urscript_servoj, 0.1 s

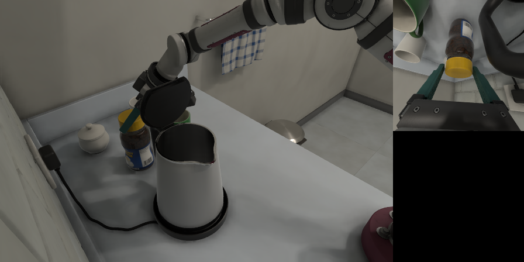R joints 24 50 68 15 30 -41, 616 -226 159, 61 -8 -79, 14 99 0, 69. Camera 387 288 535, 10 -78 -62, -99 -9 -4
servoj([0.4151, 0.8790, 1.1952, 0.2695, 0.5224, -0.7135])
rq_move(35)

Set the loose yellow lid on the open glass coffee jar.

servoj([0.4142, 0.8808, 1.1835, 0.2449, 0.5365, -0.6941])
rq_move(1)
